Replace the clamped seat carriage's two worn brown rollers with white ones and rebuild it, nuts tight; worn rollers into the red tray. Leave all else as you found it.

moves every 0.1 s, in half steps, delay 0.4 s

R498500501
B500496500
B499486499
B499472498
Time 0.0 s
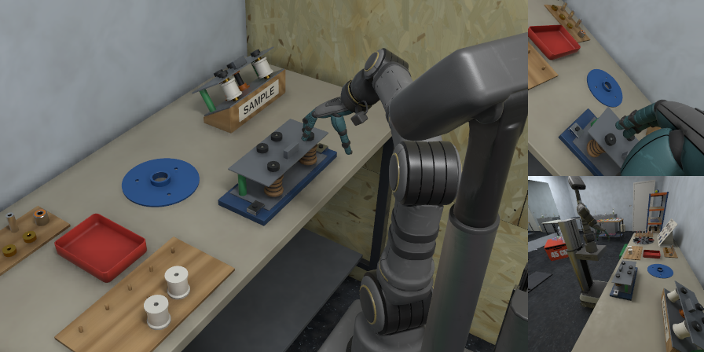C537 R527682523500600500417500556080t513490603i518589604m503590605e551633433

B498458497
B498447496
B498440495
B498436495
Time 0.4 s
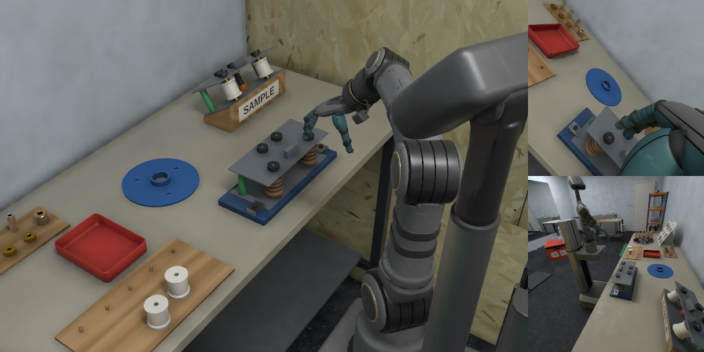C537 R528682525500600500417500556080t513490603i518589604m503590605e553633434

B497436495
B497440495
B498447496
B499457497
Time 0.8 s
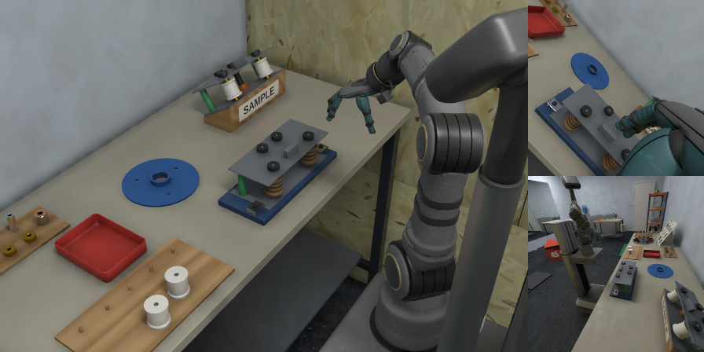C537 R543682544500600500418500557080t513490603i518589604m503590605e565633451

B499469498
B499484499
hold
hold
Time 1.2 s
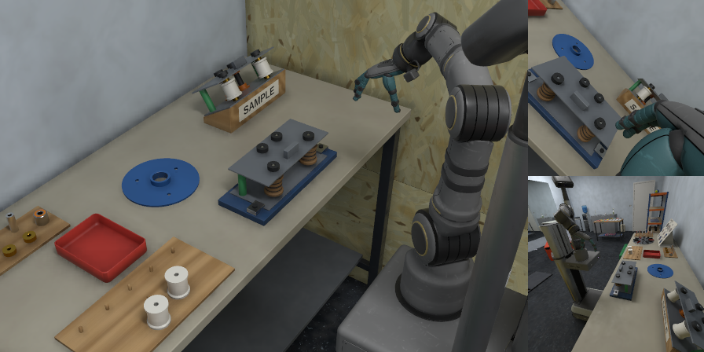C537 R559682564500600500418500558080t513490603i518589604m503590605e580633471

hold
hold
hold
hold
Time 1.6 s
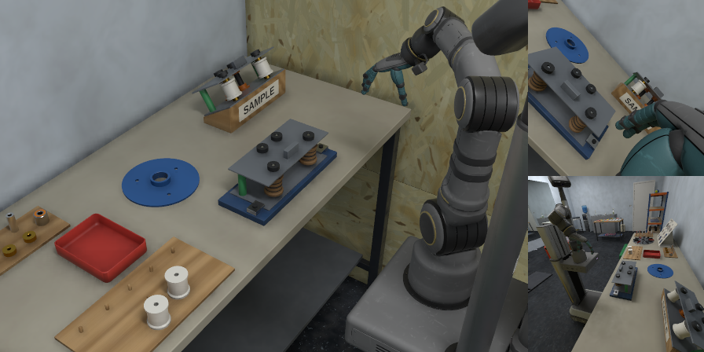C537 R563682568500600500418500558080t513490603i518589604m503590605e585633478

hold
R498506501
R498520501e500518500
R498538501e500536500
R498556501e500552500
R498564501e500558500
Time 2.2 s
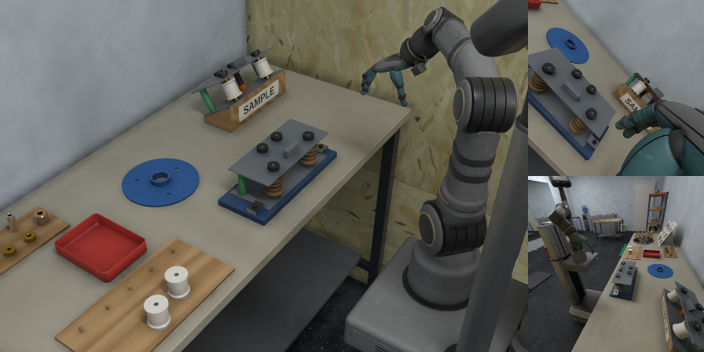C537 R562682568500600500419500558080t513490603i518589604m503590605e585633477

R500564500e500560500
R500552500e500560500
Re500544500
R499514503
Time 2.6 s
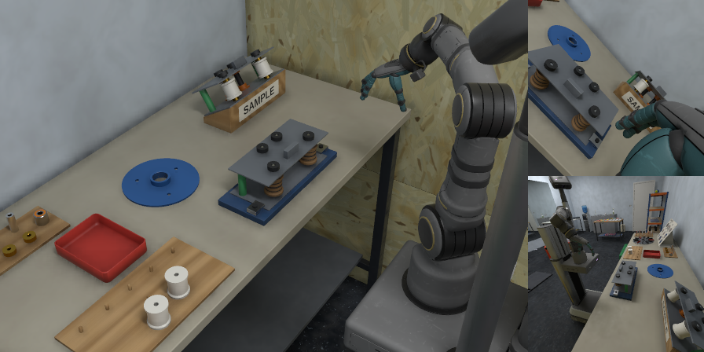C537 R562687568500600500419500558080t513490603i518589604m503590605e585637477

hold
hold
hold
hold
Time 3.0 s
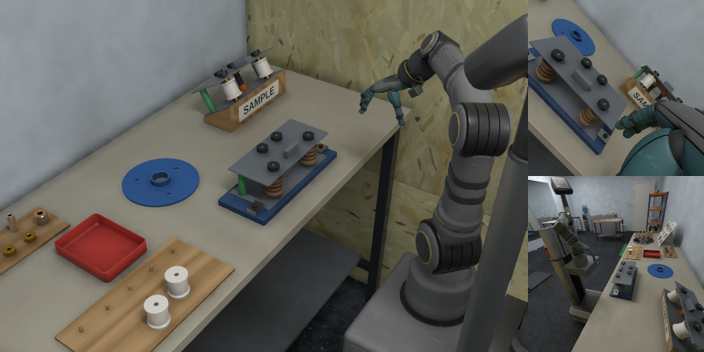C537 R562695568500600500419500558080t513490603i518589604m503590605e585646477

hold
Ri501500500m501500500
Ri502500500
Rm502500500
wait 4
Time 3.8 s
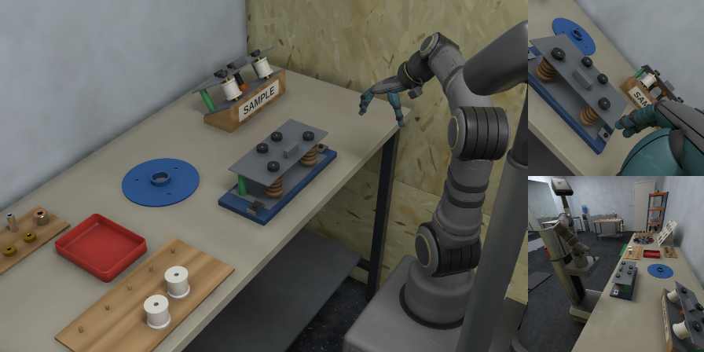C537 R562696568500600500419500558080t513490603i519589604m504590605e585647478

R476500514500506500500t500502501i500495501m500497500
R447502529500514500500t500508501i500489501m500492500
R413512550500526500500t500512501i500486501m500488500
R387524566500536500500t500512501i500488500m500488500
R372536574500544500500i500489500m500488500
R364548577501550502500t500506499i500489500m500488500
R363560576503552501500t500503498i500496500m500489500
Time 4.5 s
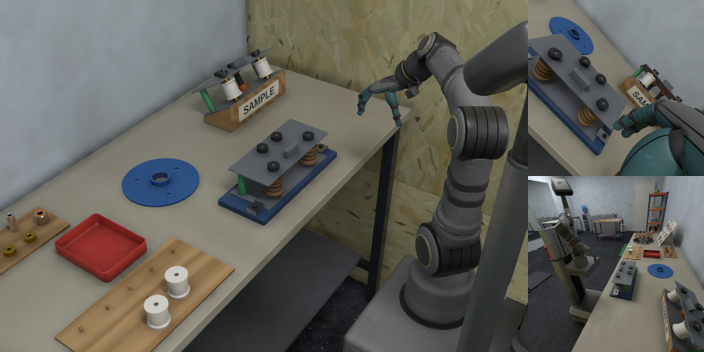C537 R560696570500600500420500560080t513491604i520584605m505587605e584647479

R368570572503552501500t500507499i500496500m500495500
R388580560503544501500t500499500m500499500
R417580545504534502500t500512500i500491499m500494499
R449562528t500502500i500499500m500498500
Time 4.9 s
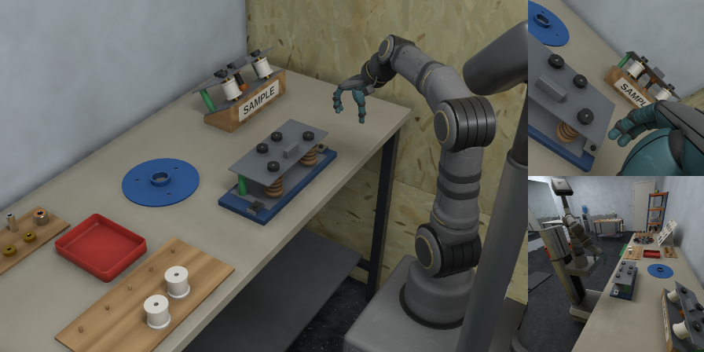C537 R543700580501600499434501575054t513504605i520569606m505572605e580648487

Rt500504500
R490516507501504502500t500507499i500499500m500497500
Rt500502500i500501500m500501500
hold
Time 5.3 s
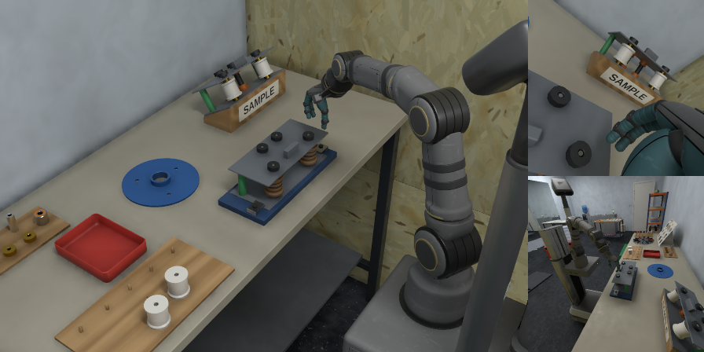C537 R526711590501600499454501589045t513508605i520564605m505566605e572651498

hold
R500514500499522498500
R499526498499542498500
R499538498499544498500
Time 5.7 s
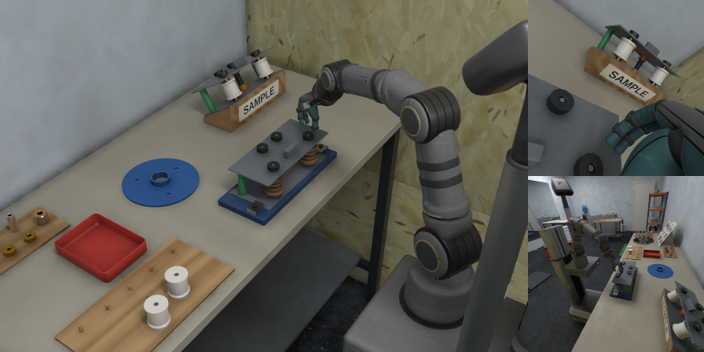C537 R522716592500600500458500591036t513514604i520563605m505563605e570652501

R497540499500534500500t500503500i500497500m500497500
R500530500501520502500t500505500i500495500m500495500
Rt500505500
R500508500t500505500i500495500m500495500
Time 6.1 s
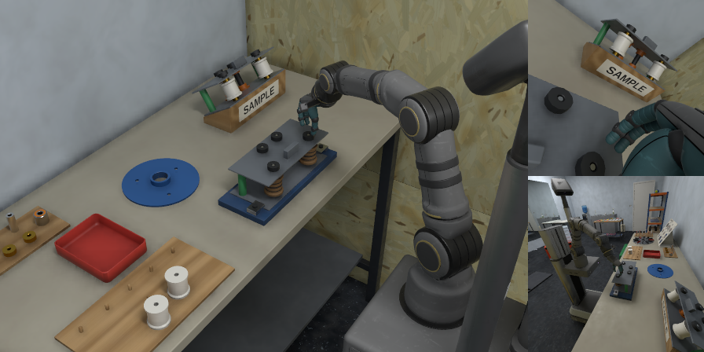C537 R522718592500600500466500594037t513514605i520564605m505565605e569652501

Rt500505500i500495500m500495500
Rt500500499i500495500m500495500
Rt500501500i500499500m500499500
Rt501513497i499494498m500495498
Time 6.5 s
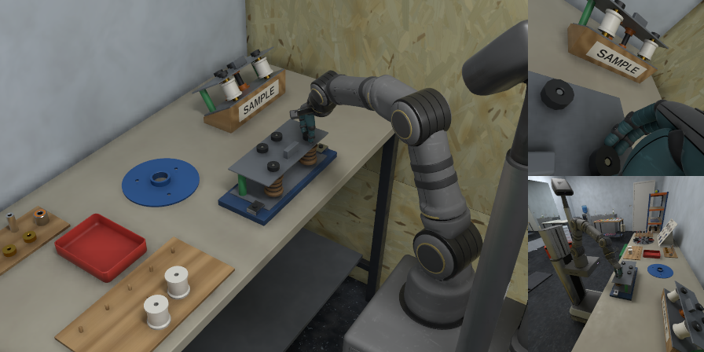C537 R522722592500600500480500598031t513517605i520561605m505562605e566653501

Rt502526492i499489496m499490495
Rt504533487i498484495m499486494
Ri498485495
R499500503500498500500i498484495m500485494
R499500503500496500500
R499500503500490500500
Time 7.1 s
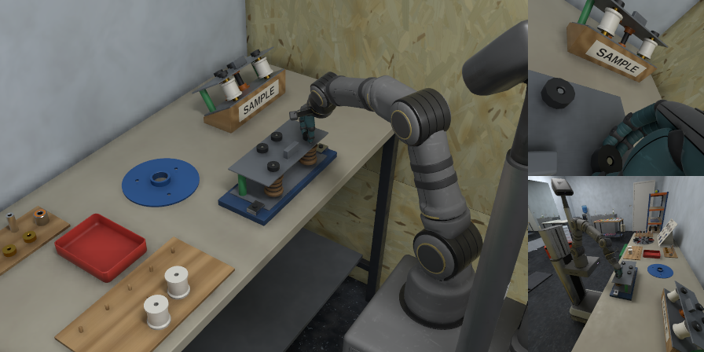C537 R522723592500600500481500598022t512521604i520556605m505557605e566653500

R499500503500484500500
R501500502499472498500
R501500502500462500500t503529489i497486496m500488495
R502500503500450500500i497486495
R502500503500442500500t501531487i497484495m499487495
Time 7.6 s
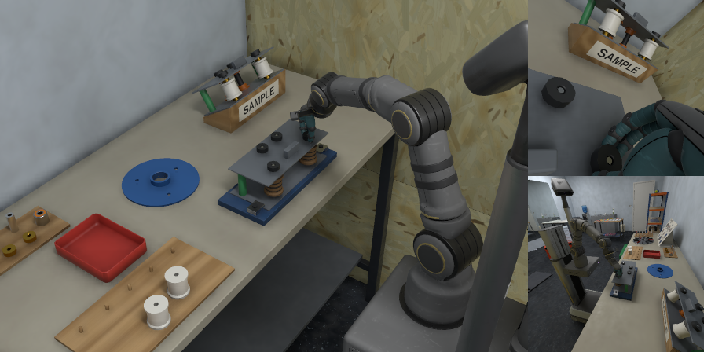C537 R522723592500600500479500598022t513521604i521556605m505556605e566653501

R501500504502436499500i497483494
R499500503502434499500t497531487
R499500503500432500500
R499500503500432500500
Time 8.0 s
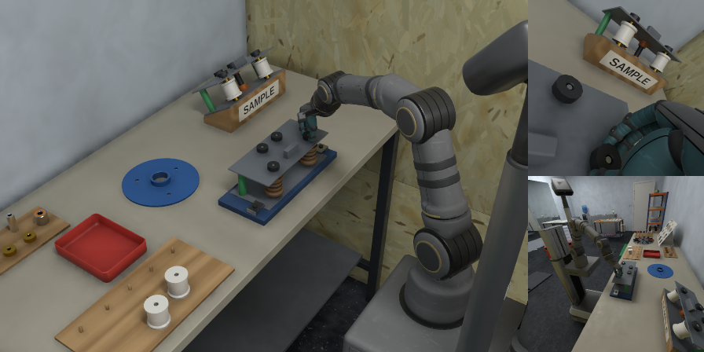C537 R523723592500600500463500593022t516522604i520557605m505556605e569653502

R498500501501432502500t491530487m501491496
R498500501501432502500t489530487
R498500501501436502500t487529487i500481494
R498500501500442500500
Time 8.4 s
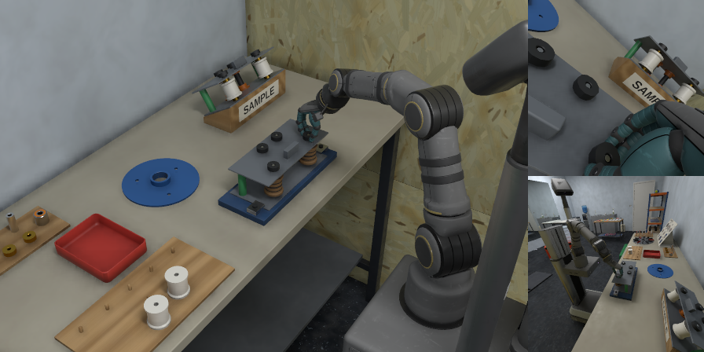C537 R523723592501600500435501576020t522523604i518557605m504553604e573654506

R499500503500458500500
Ri498484494m500487494
hold
hold
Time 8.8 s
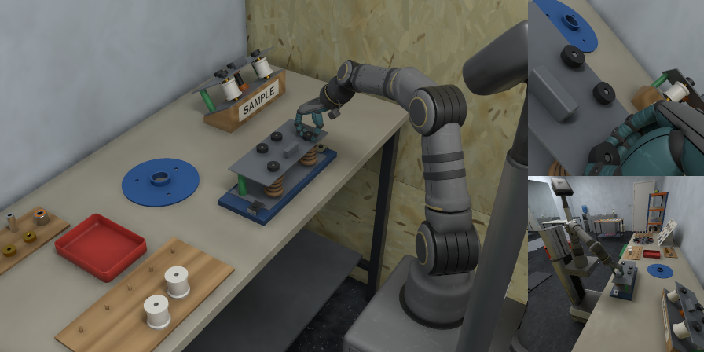C537 R523723592500600500415500553020t521523604i518557605m504553604e577657512

Rt504530488i497487495m500486494
hold
Rt503523492i497490497m500489496
Rt500508498i499496499m499496499
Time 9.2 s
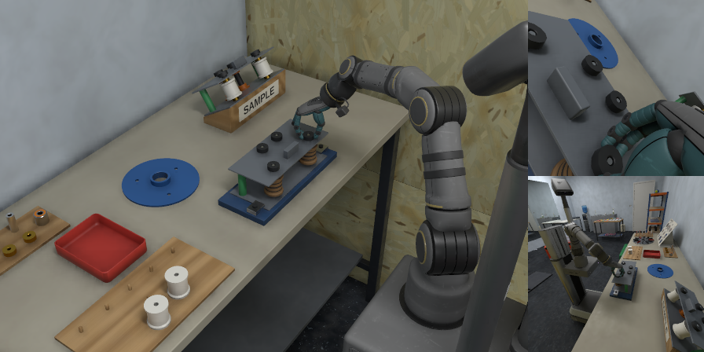C537 R522723591500600500405500533021t508522604i522555605m505556605e578659516

Rt499500500i500501500m499500500
Rt499499500m499501500
Rt499499500i500502500m500502500
Rt499498500i500501500m500503500
Rt500497500i500502500m500503500
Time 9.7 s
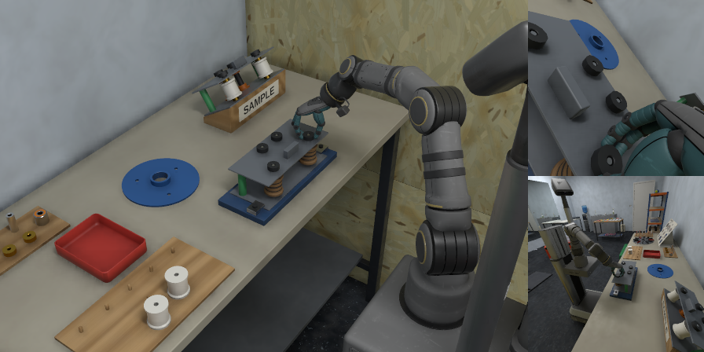C537 R522723592500600499405500532023t509521604i522555605m506557605e578659516

Ri500502500m500501500
hold
hold
R495500496500494500500t502499500i499500500
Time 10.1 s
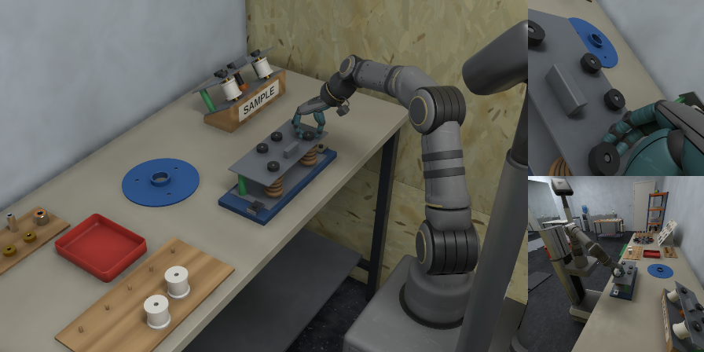C537 R522723592500600500405500532027t508519604i522559605m505559605e578659516

R477500474500468500500t503500500i498500500m500501500
R463500460500446500500t504500500
R466500504500456500500t503501500
R488498560500484500500t503503500
R527500574500502500500
